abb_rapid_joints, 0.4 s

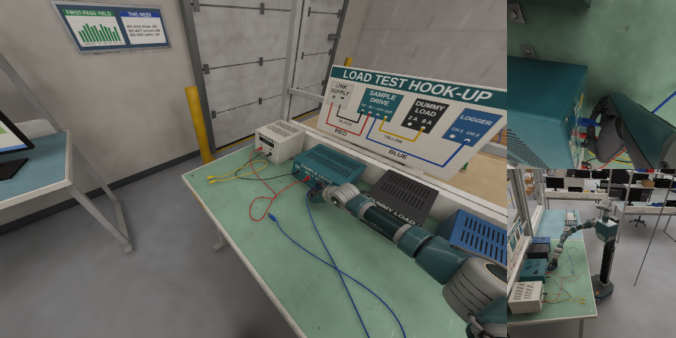R joints 67 31 -86 72 -122 32 28, 746 -51 50, 88 46 -13, -15 1 -99, 1, tips 17 36 106, 19 59 109, 7 44 68, -10 41 61, -21 40 54. Torso joints 727. Base. Head 20 40. Camera 136 26 608, 72 26 -64, 34 -94 0
MoveAbsJ [67.3,30.9,-86.3,72.3,-121.8,32.2,27.5], vmax, fine, tool0;
g_MoveTo 0.9;
Set_thumb [16.9,35.7,105.9];
Set_index [19.0,58.9,108.5];
Set_middle [6.7,44.1,67.8];
Set_ring [-9.9,40.6,60.8];
Set_little [-21.3,40.3,53.6];
Set_torso [727.2];
Set_base [0.0,0.0,0.0];
Set_head [20.0,39.9];

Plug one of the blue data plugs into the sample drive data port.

MoveAbsJ [67.0,33.1,-86.1,75.0,-122.4,32.6,28.2], vmax, fine, tool0;
g_MoveTo 7.0;
Set_thumb [17.7,31.7,106.6];
Set_index [17.4,61.7,108.0];
Set_middle [6.0,44.1,73.2];
Set_ring [-9.9,40.4,65.2];
Set_little [-21.1,39.6,60.1];
Set_head [19.8,39.9];
